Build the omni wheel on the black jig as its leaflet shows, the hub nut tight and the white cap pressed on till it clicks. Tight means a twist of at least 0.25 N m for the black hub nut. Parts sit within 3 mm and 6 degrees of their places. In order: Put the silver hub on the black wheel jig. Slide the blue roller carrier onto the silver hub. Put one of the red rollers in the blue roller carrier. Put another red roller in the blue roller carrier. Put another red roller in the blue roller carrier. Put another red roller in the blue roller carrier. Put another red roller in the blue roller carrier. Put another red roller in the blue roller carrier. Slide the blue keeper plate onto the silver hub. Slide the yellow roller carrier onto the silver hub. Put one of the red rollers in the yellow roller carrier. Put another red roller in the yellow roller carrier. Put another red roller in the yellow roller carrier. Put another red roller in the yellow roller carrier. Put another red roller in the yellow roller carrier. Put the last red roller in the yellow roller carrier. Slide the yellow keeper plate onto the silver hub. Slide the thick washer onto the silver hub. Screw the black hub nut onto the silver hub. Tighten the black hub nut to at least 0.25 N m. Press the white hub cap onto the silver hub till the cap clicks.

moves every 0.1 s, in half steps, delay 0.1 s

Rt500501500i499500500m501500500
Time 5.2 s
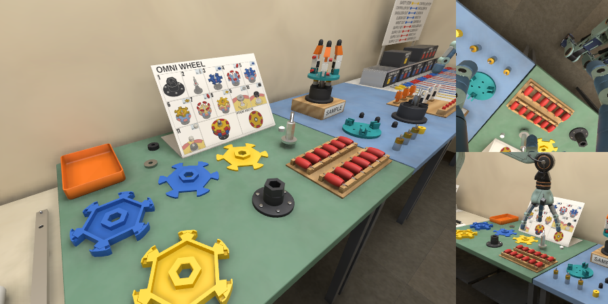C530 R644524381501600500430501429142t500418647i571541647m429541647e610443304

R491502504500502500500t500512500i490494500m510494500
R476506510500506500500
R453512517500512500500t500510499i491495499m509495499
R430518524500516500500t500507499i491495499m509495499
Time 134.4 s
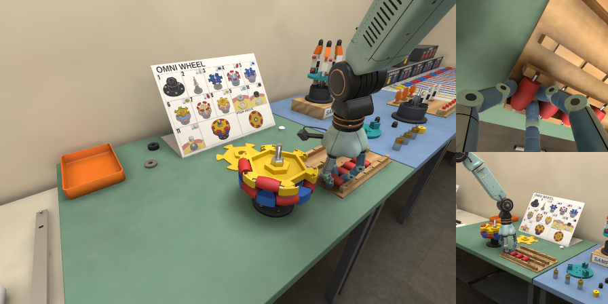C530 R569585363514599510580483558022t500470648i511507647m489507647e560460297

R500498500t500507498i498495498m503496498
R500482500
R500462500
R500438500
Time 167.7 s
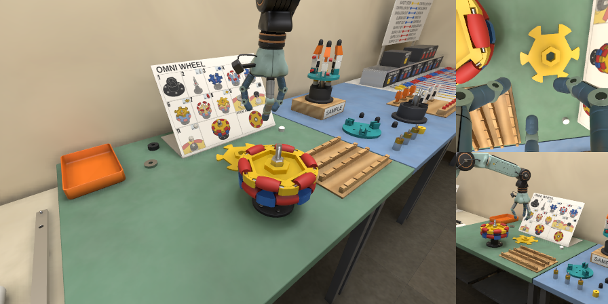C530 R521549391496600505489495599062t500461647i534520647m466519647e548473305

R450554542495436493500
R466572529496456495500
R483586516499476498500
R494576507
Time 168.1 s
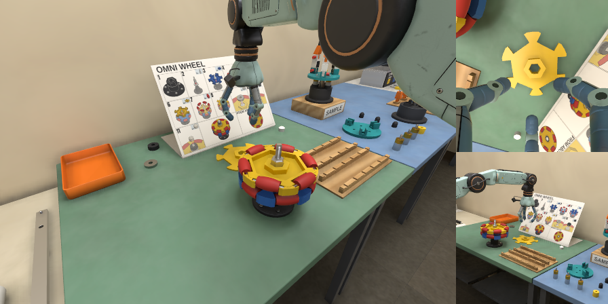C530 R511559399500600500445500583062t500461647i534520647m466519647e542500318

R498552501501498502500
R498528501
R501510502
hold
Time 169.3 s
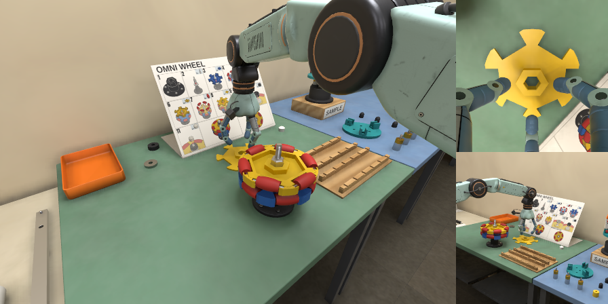C530 R510580400500600500442500581062t500461647i534520647m466519647e541507320

R500540500
R500530500
R500522500
R500512500
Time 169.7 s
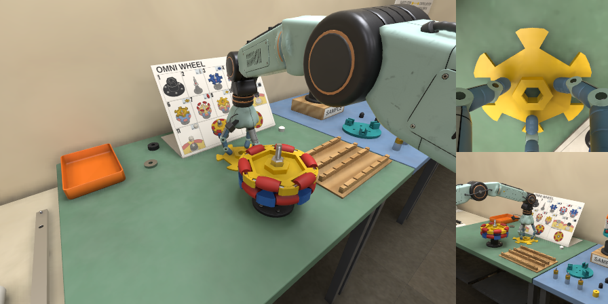C530 R510587400501600500442501581062t500461647i534520647m466519647e540509320

R500504500
hold
hold
R500502500500500500500t500512500i490494500m510494500
hold
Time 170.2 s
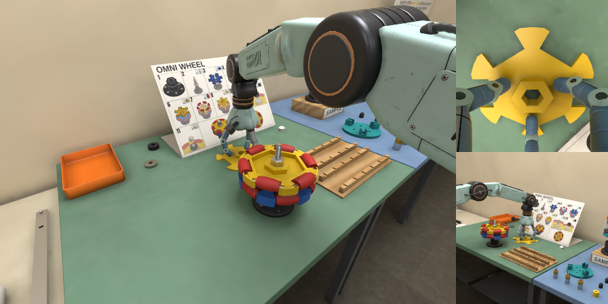C530 R510587400500600500442500581062t500461647i534520647m467519646e540509320

Rt500511500i490494500m510494500
Rt500503499i496498499m504498499
Rt500507497i491494496m509495496
Rt500512495i484491493m515492493
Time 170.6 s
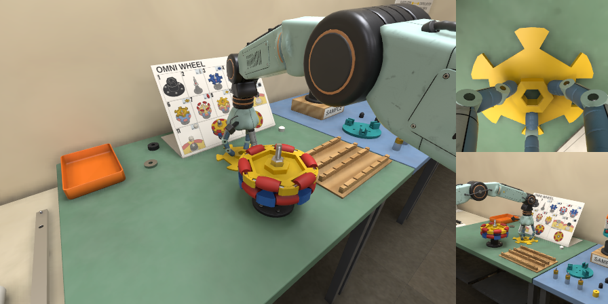C530 R510587400500600500442500581044t500470647i526515647m474515646e540509320

Rt500513495i485491493
Rt500512495
Rm513492494
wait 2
R500484500
R500464500
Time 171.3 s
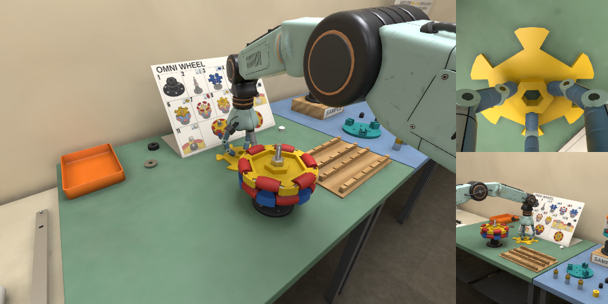C530 R510587400500600500442500581043t500471646i526515646m475514646e540509320

R500440500
R500422500
R500402500
R500390496500498500500
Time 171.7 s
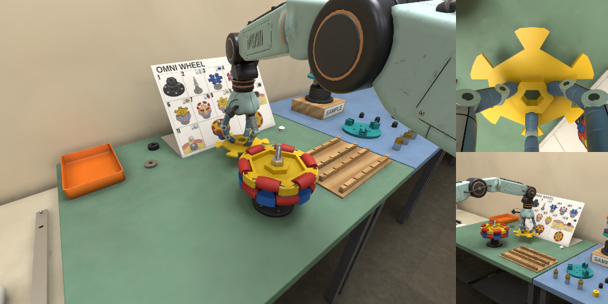C530 R510573400500600500442500581043t500471646i526515646m475514646e541505319

R506388478500492500500
R512398456500488500500
R522422431500482500500i486490494
R527450413500476500500
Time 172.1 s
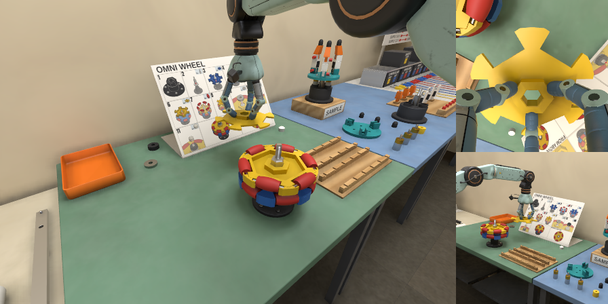C530 R512550393500600501437499577043t500471646i526515646m475514646e542490314

R531470401497472499500
R532480392497470499500
R534486387497468499500
R535486384499468498500
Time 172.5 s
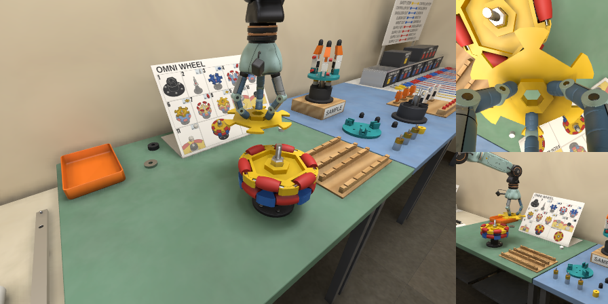C530 R518544371500600501421499562043t500471646i526515646m475514646e547463295

R532488394499470498500
R527494407497474499500
R518508439496482500500
R508524473
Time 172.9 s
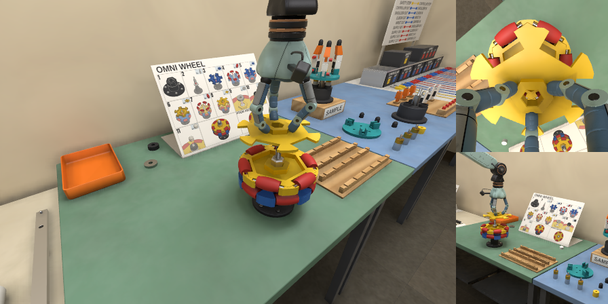C530 R525543350500600501410500544043t500471646i526515646m475514646e553448276

R502524495
hold
R500502500500500500500
hold
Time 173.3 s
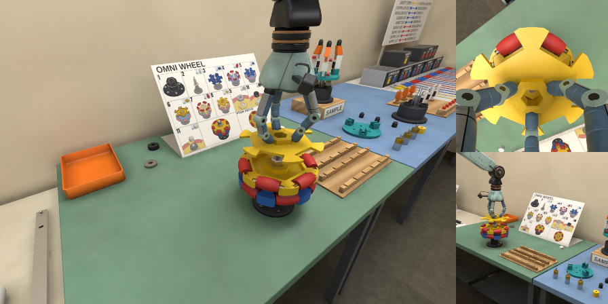C530 R526546348500600500410500543043t500471646i526515646m475514646e553447274

hold
R500512500
R500528500
R501540502500498500500
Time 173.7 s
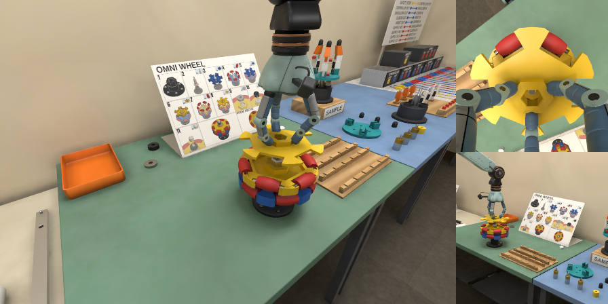C530 R526548348500600500410500543043t500471646i526515646m475514646e553447275

R501542502
R500534500
R501526497
R502520499
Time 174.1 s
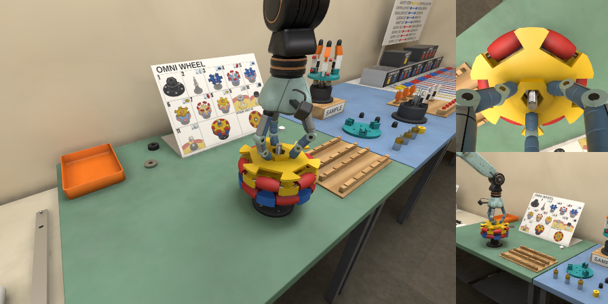C530 R526557348500600500409500542043t500471646i526515646m475514646e552449278

R500518500
R500514500
hold
hold
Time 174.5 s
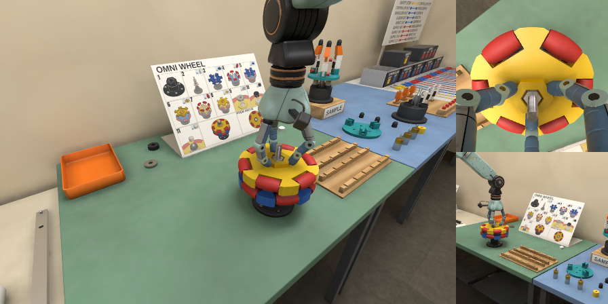C530 R526560348500600500409500542043t500471646i526515646m475514645e551450280

Rt500511497i488491495m511492496
R500498500t500505498i494496498m505496498
R500490500t500499500i501500500m499500500
R500480500t500498500i502501500m498501500
R500464500t500496500i504502500m497502500
R500450500m497502500
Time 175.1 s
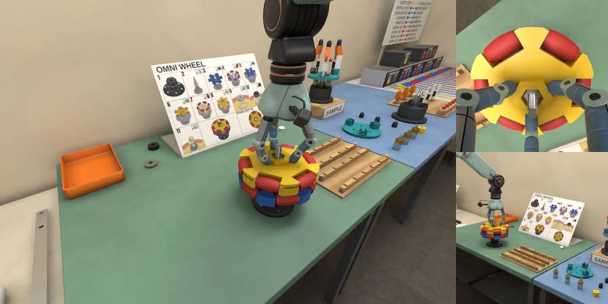C530 R526558348500600500409500542047t500469646i528516646m473515646e551450279

R500452500t500497500m497502500
R500464500t500498500i502501500m497502500
R500480500
R500492500t500499500
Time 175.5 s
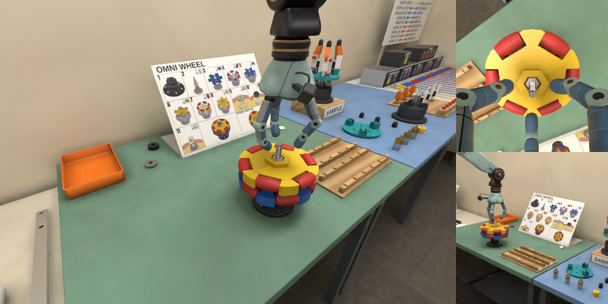C530 R526549348500600500409500542054t500465646i531517646m470517646e553447275

Rm499501501
hold
Ri500501500 B501499500
B507496500
B519491500
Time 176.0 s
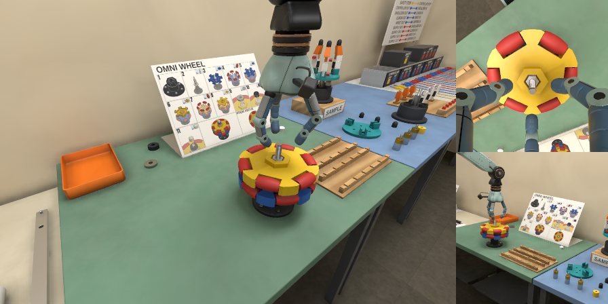C530 R526547348500600500409500542057t500464646i531518646m468518647e553447275

B532486501
B543481501
B551477501
B554475501
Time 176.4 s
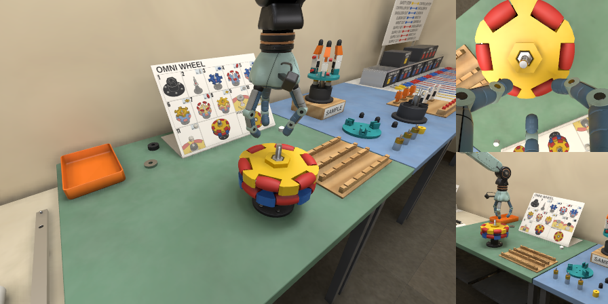C530 R521547361500600500409500542057t500464646i531518646m468518647e548447288

B554475501
B549478501
B541482500
B529487500
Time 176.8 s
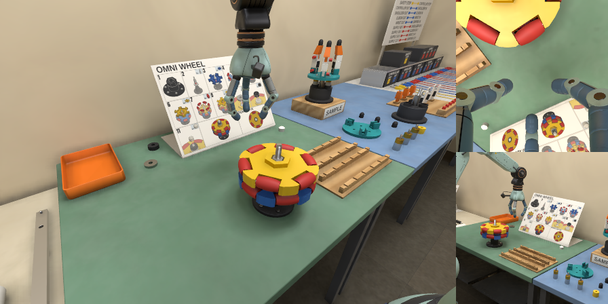C530 R511548387500600500409500541057t500464646i531518646m468518647e537447316

B516492500
hold
hold
hold
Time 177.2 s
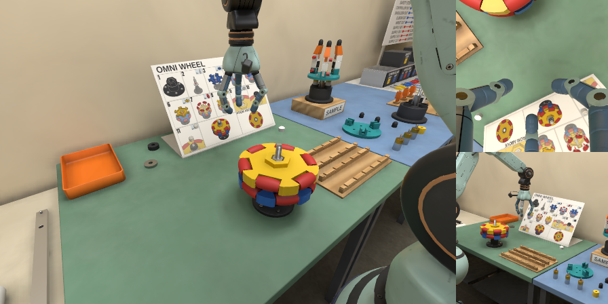C530 R508548394500600500409500541057t500464646i531518646m468518647e536447320

hold
hold
hold
R500500500
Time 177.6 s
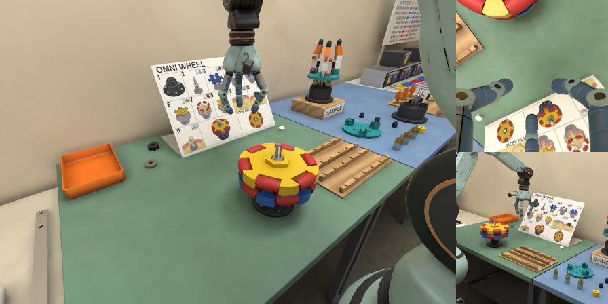C530 R509548393500600500409500541057t500464646i531518646m468518647e536447320

hold
hold
hold
Rt500498501i502501501m499501500
Rt500488504i511506504m490506503
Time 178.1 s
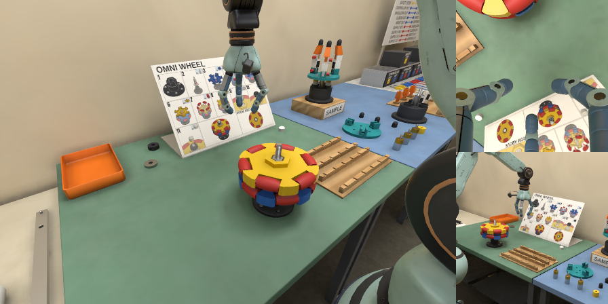C530 R508548393500600500409500541057t500464646i531518646m468518647e536447320

Rt500476504i524514504m476514503
Rt500463500i533519500m470517500
Rt500469498i529516497m471517497
Rt500481497
